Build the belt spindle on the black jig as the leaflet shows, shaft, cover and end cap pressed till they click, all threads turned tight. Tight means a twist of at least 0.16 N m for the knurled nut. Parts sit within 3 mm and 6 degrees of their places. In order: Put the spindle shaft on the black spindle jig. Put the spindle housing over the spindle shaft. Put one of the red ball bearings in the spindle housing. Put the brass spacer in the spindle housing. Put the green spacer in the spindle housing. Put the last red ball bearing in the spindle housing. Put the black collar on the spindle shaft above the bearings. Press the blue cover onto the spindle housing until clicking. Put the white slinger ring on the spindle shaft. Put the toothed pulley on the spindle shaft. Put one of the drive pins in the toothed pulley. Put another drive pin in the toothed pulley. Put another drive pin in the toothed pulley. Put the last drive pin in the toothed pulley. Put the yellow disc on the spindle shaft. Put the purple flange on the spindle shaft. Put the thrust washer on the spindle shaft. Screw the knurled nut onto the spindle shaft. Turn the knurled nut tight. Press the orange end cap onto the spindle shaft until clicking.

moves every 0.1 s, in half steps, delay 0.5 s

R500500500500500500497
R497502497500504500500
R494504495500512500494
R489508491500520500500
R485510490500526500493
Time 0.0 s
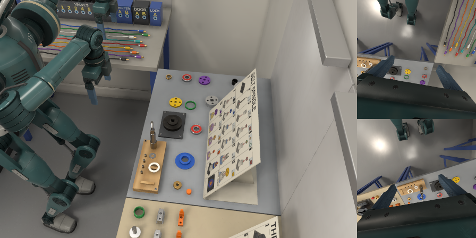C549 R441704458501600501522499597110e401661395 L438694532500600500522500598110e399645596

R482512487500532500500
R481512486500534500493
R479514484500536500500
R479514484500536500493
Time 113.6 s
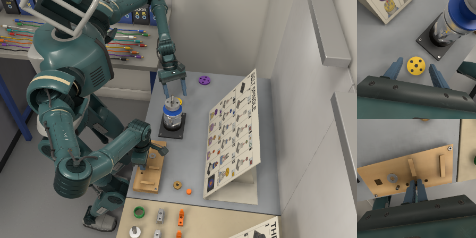C549 R475769424500600500487500401006e440687363 L505766511520586454408500461068e476697606

R544448578500500500500
R545448582
R547446580
R545442579
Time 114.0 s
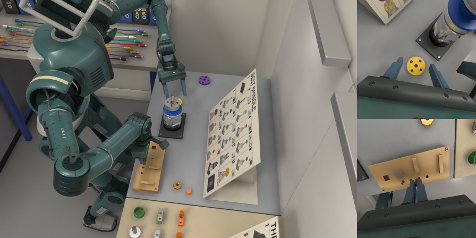C549 R477761427500600500487500401006e440685364 L505766511520586454408500461068e476697606

R544438578
R542438576e546460569
R542438576
R544440578
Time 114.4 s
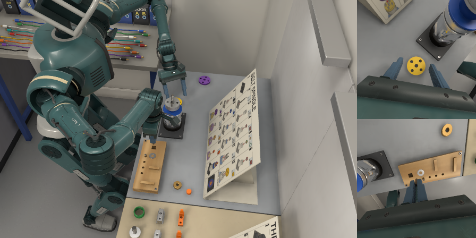C549 R485749443500600500487500401006e455678374 L505766511520586454408500461068e476697606

R545446579
R542460576
R537478567498500499500
R521504540
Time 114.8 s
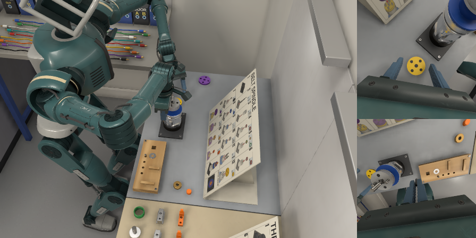C549 R495736460500600500487500401006e467670389 L505766511520586454408500461068e476697606

R508522515
R502520501
hold
hold
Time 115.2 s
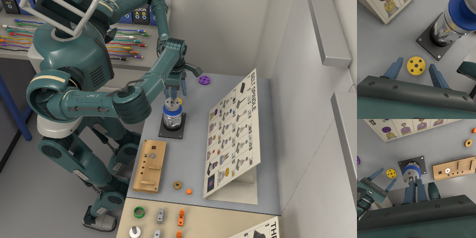C549 R503725477499600500488500401006e475665405 L505766511520586454408500461068e476697606

hold
hold
hold
hold
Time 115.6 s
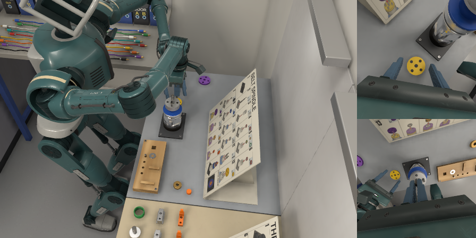C549 R505728481500600500487500401006e478666411 L505766511520586454408500461068e476697606

R501512498
R503522497
R503530497
R501530498
R500526500
R500520500
R499522502
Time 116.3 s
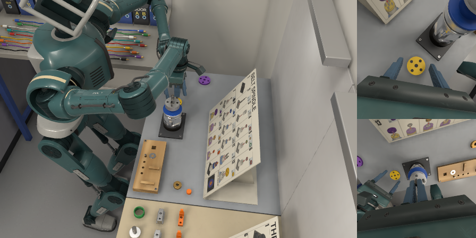C549 R505730481500600500488500401006e478666411 L505766511520586454408500461068e476697606

R499524502
R500516500
hold
hold
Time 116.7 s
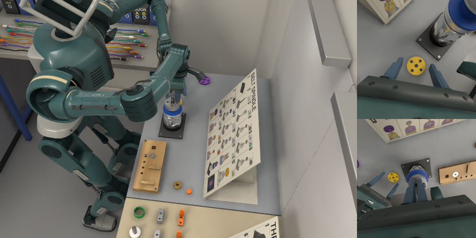C549 R506736480500600500487500401006e479669410 L505766511520586454408500461068e476697606

hold
R498502499500500500510
R498502499500500500509
hold
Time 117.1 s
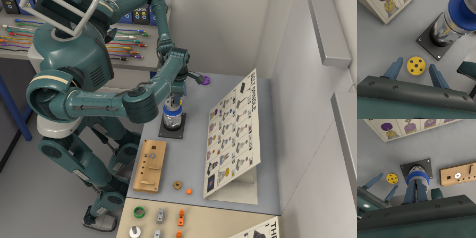C549 R506739480500600500488500401006e480671411 L505766511520586454408500461068e476697606

hold
R502488501
R502466501
R502458489
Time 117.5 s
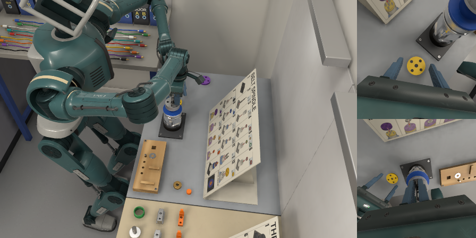C549 R506740480500600500488500401015e480671410 L505766511520586454408500461068e476697606

R502466467
R502488440
R500514415e468504430
R484534406
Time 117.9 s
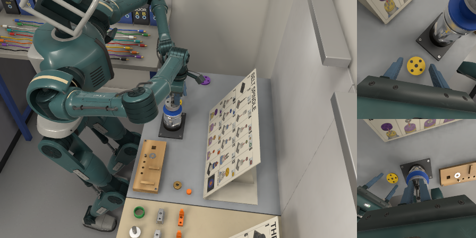C549 R506738480500600500487500401015e480671410 L505766511520586454408500461068e476697606

R457546415
R438552428
R429552435
R425554440
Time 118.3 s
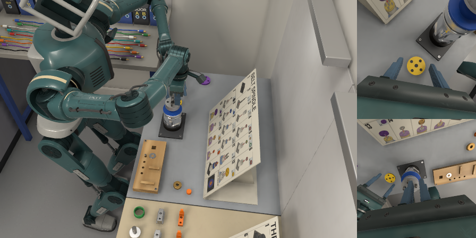C549 R506733471500600500488500401015e477668405 L505766511520586454408500461068e476697606

R424556441
R427552447502500501500
R433548452e446524453
R448544465
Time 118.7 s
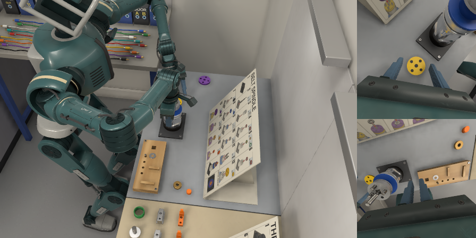C549 R497743453500600500488500401015e468672388 L505766511520586454408500461068e476697606

R473540482
R490528494
R498514499
hold
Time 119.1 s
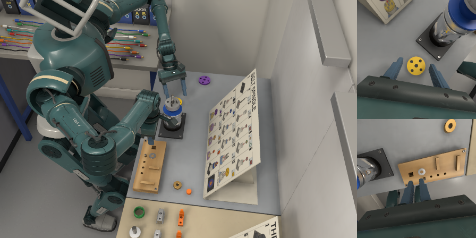C549 R481754441500600501487501401015e456679374 L505766511520586454408500461068e476697606

hold
hold
hold
R503516497
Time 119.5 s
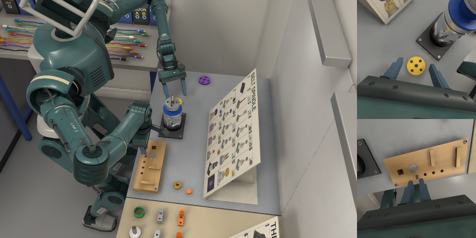C549 R476762437500600500488500401015e451683370 L505766511520586454408500461068e476697606

R507534495
R505538497
R501530498
R498516499
R500506500
hold
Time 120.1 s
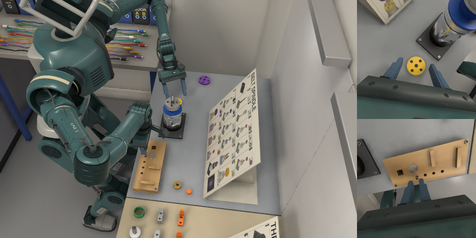C549 R476763437500600500487500401015e451683370 L505766511520586454408500461068e476697606

R500500500500500500485
hold
hold
hold
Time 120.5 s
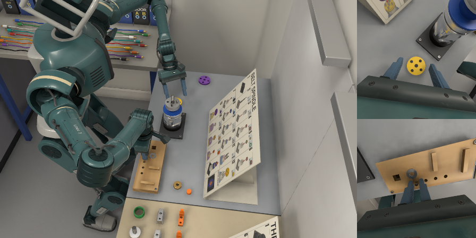C549 R476769437500600500487500401015e453687371 L505766511520586454408500461068e476697606

hold
hold
R500480500
R502460504
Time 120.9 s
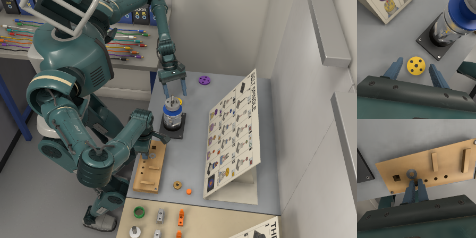C549 R477769437500600500487500401007e453687371 L505766511520586454408500461068e476697606

R508444518e506466508
R517438536e524458524
R525436554
R533436569
R535438576
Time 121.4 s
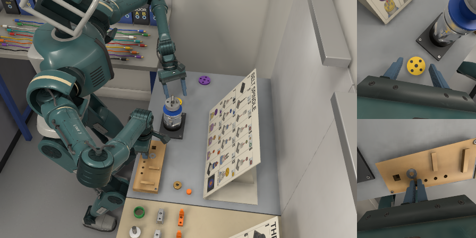C549 R476768437500600500487500401006e452686370 L505766511520586454408500461068e476697606

R536438577500498500500
R536438577
R536438577
R535438576
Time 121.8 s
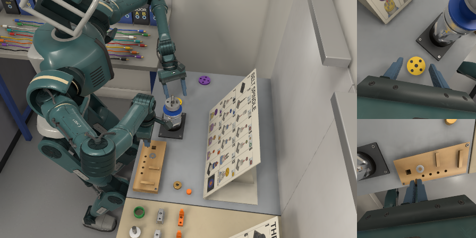C549 R480755444500600500487500401006e457678375 L505766511520586454408500461068e476697606

R535440576
R532446570e523468568
R528456559
R517486536
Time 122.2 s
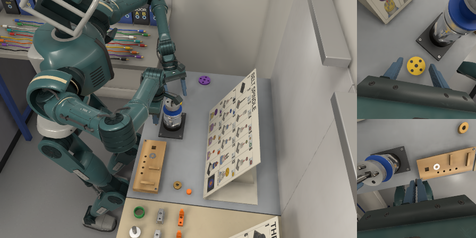C549 R487741461500600500488500401006e468671389 L505766511520586454408500461068e476697606

R507516514
R502518501
R500508500
hold
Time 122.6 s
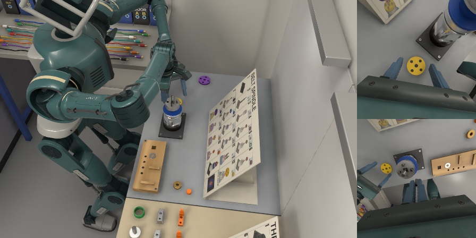C549 R494728476499600500488500401006e475664404 L505766511520586454408500461068e476697606

hold
hold
hold
hold
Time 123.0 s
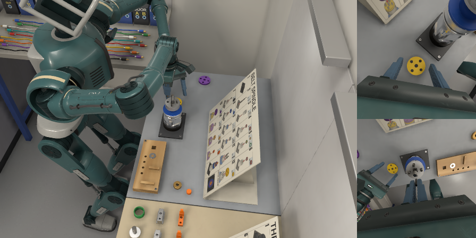C549 R496728481500600500488500401006e477664409 L505766511520586454408500461068e476697606

R500510500
R500522500
R500528500
R501528498
R500524500
R500522500
R500522500
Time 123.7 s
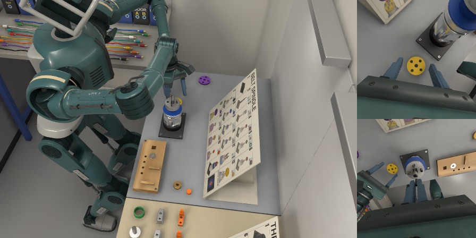C549 R496730481500600500488500401006e477665409 L505766511520586454408500461068e476696606

R500524500
R500516500
hold
hold
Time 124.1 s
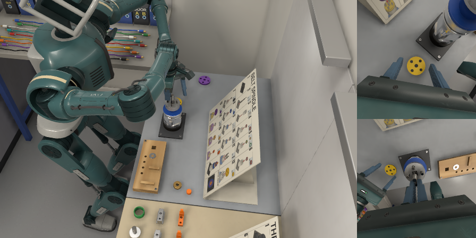C549 R496736481500600500488500401006e478667409 L505766511520586454408500461068e476696606

L497516497
L495532496
L495536496
L498530499
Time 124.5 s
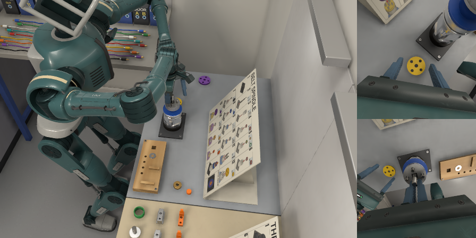C549 R496739481500600500488500401006e479669409 L505766511520586454408500461068e476696606

L500518500
hold
hold
R500500500500500500510 L500500500500500500476
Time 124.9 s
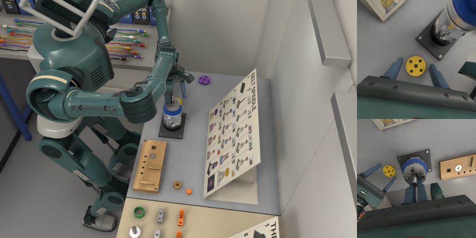C549 R496739481500600500488500401006e479669409 L504771510520586454408500461068e477698605

R500500500500500500509
hold
hold
hold
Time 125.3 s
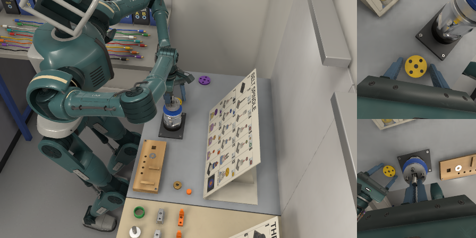C549 R496739481500600500488500401006e479669409 L504774510520586454408500461068e477701605

hold
R500482500
R500464497 L500496500
R496456486498498499500 L500480497
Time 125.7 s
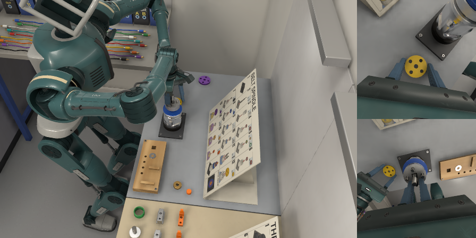C549 R496739481500600500488500401015e479669409 L504774510520586454408500461055e477701605

R489466470500496500504 L501460493
R481496446500494500500 L502438483e509468492
R472530428500492500514 L499422470e517460486
R468552421500492500500 L497410463e520456480
R466558423500492500509 L494402461e520456477
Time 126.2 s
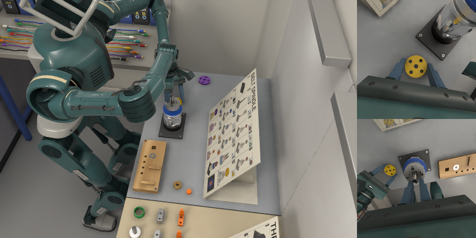C549 R496734481500600500489500401015e478668409 L504773510520586454408500461055e477700605

R471558427499492502500 L492400464e517452478
R475558425499490502500 L488400465e514450478
R476556424500490500500 L483400461500502500500e515446473
R478556425500492500500 L480408456e519448463
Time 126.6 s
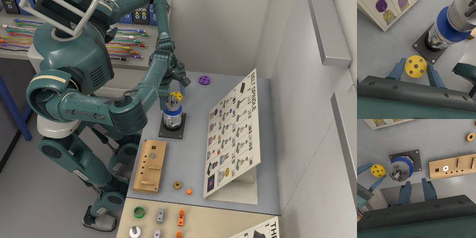C549 R492736469500600500493500400032e473667399 L504759506520587454408500461055e479694604

R481550433500494500500 L481424449
R486546446500494500500 L482448447
R492540467 L489484464
R496532486 L496516486
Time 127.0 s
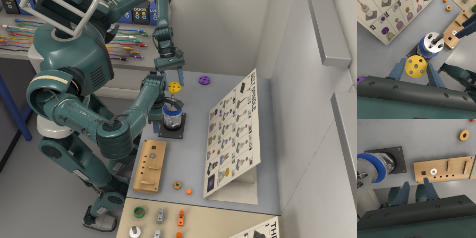C549 R486748452500600500500500400037e465674384 L502737498520586454408500461055e482684599

R500518500 L501520498
R500506500
hold
hold
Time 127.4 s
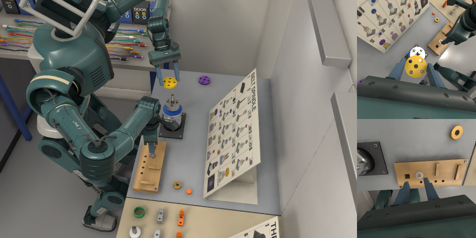C549 R483759439500600500505500400037e455681373 L497723488519587454408500462055e487674589

hold
hold
hold
L504500490
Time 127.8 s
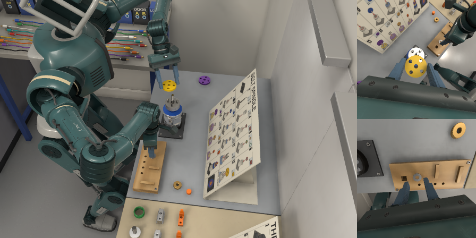C549 R482763438500600500505500400037e454684372 L497726487519587454408500462055e489675587

L510502479
L513502469
L513502466
L512500471
L509502481
L504508490
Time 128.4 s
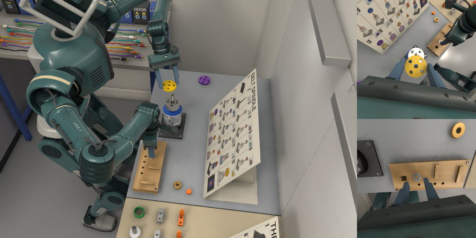C549 R482762438500600500505500400037e454684372 L498726486519587454408500462055e489675587

L501514496
L500518500e500500500
L499522502
L500526500
